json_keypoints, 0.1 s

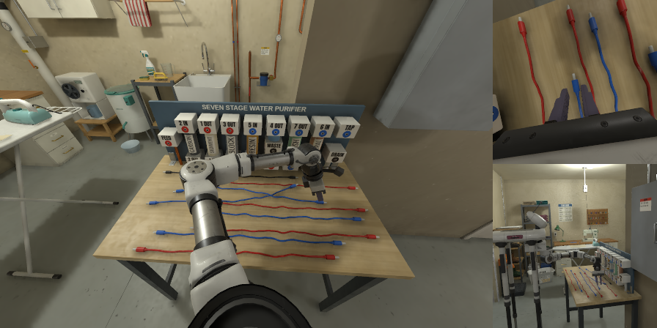R 701 -279 52, -3 -42 -91, -100 7 0, 23. Base. Camera 255 4 591, 76 3 -65, 5 -100 0
{"arm": {"points": [704.4, -228.3, 160.4, 722.7, -280.1, 51.6, 679.4, -277.1, 51.5]}, "base": [0.0, 0.0, 0.000]}

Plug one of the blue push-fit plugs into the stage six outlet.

{"arm": {"points": [703.6, -234.4, 149.4, 721.0, -286.6, 40.6, 677.8, -282.8, 40.5]}}
